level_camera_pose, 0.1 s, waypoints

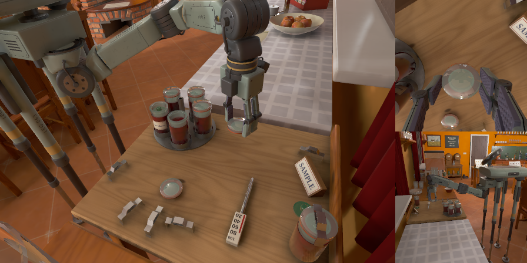R 81 365 449, 1 100 0, 63 -1 -78, 58. Base. Camera 504, -5 66 75, 100 7 0
R520591362501600500563499422058 B500500500

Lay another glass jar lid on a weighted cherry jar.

R510586370500600500560500420054 B499500500
